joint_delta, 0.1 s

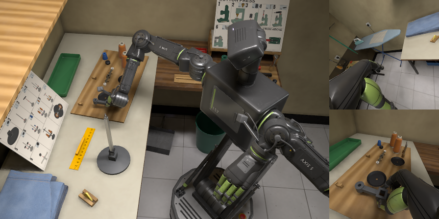R joints 85 78 -123 104 47 -91 -170, 329 -577 69, 33 -38 -86, -75 -66 1, 12, tips 15 29 124, 16 66 125, 7 45 63, -10 42 56, -22 42 51. L joints 124 70 -75 129 98 -100 60, 343 256 447, -1 -1 -100, -100 0 1, 96, tips 15 12 123, 21 -106 124, 4 -106 125, -13 -107 122, -28 -104 102. Torso joints 466. Base. Camera 793 489 1311, -41 -52 -75, -80 60 2

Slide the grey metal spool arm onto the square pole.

R504503502508500492500488t501515496i502486496m500500500r500500501l500500500 B500500500
